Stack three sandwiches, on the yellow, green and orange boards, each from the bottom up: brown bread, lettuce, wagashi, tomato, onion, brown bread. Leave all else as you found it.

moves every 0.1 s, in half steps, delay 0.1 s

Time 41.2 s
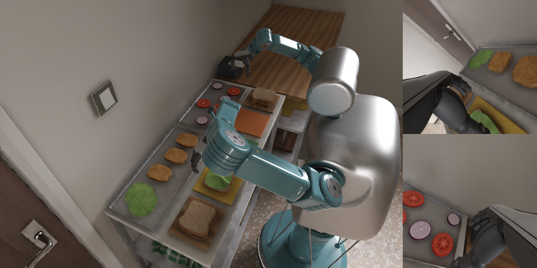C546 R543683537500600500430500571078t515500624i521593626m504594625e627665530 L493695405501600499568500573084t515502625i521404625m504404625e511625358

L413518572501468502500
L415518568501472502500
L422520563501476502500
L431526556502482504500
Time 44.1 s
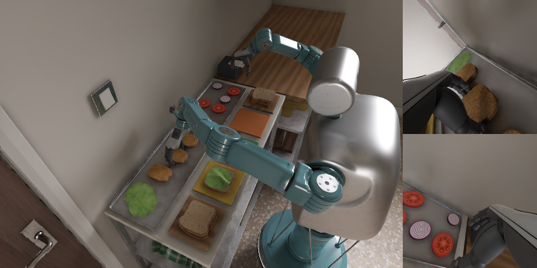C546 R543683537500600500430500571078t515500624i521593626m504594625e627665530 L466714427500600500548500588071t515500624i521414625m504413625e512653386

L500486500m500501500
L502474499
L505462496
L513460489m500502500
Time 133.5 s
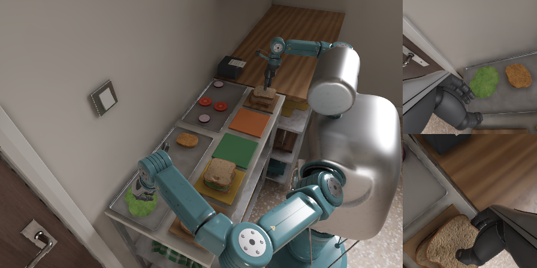C546 R577706529475570433525572565037t515521625i521573625m505573625e654659526 L459683361531593519595470494030t515476624i521431625m504431626e519643300

R501496506t500512500i500489500m500488500 L501498502500538513500
R502496504t500501500i500499500m499500500 L503500501500538513500e508504489
R502496504t501505498i500497499m500499499 L503500501501536515500
R502496504t501509497i500494499m500497499 L503500501501536515500
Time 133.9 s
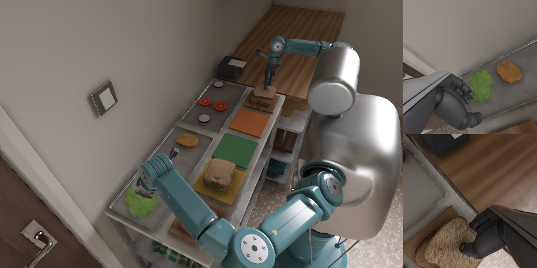C546 R577705530475570433525572565017t515532625i521564625m504564625e654659526 L459683361525596510592479468030t515476624i521431625m504431626e521645298

R501496502t501511497i500492498 L501500502500538513500
R501496502m500496499 L501500502500538513500
R501496502i500497499 L501500502500536513500
R500496500 L503500501500536513500
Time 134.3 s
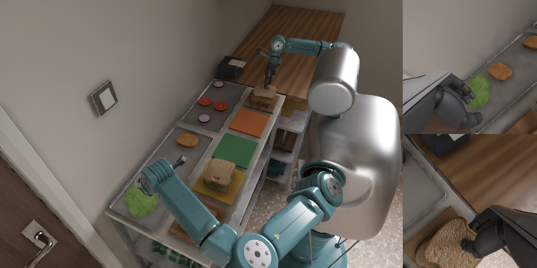C546 R578705531475570433525572565004t516539622i521558624m504560624e654659526 L459683361517598505582488444030t515476624i521431625m504431626e522647296

R500496500 L502500499500538513500
R499494498t500504499m500498500 L502500499500538513500
R499492498 L503500501500538513500
R498484496 L503500501499536516500
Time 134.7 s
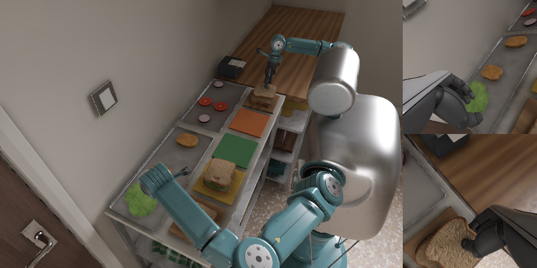C546 R578703531475570433525572565003t516540622i521558624m504559624e654659526 L459683361508600501565495424030t515476624i521431625m504431626e522649295

R496476493i500497500 L503500501500534513500
R495464485t500504499m500498500 L502500499500522509500
R492456479
R490444471i499497499 L500500500
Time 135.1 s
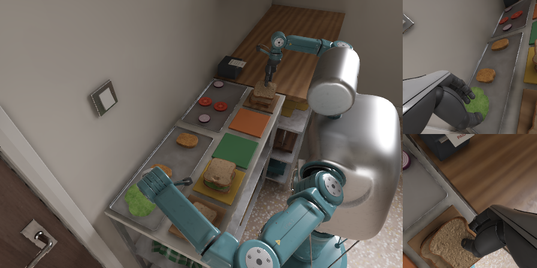C546 R577698528475570433525572565002t515541622i521557625m504558625e653657526 L459683361500600500549500413030t515476624i521431625m504431626e523650294

R488436466t501505498i499496498m500498499
R486436467
R489444472i500497499m500498499e486470498
R494464483
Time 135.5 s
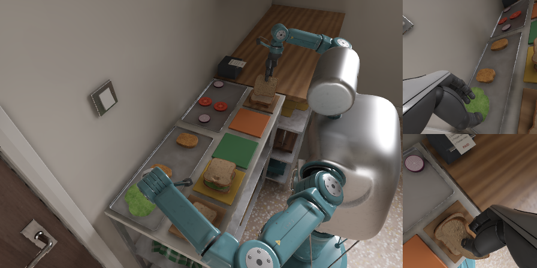C546 R574686523474570433525572565001t516541622i520556624m504557624e650654527 L459683361500600500549500413030t515476624i521431625m504431626e522650294

Rt500505499
hold
hold
Ri500496499
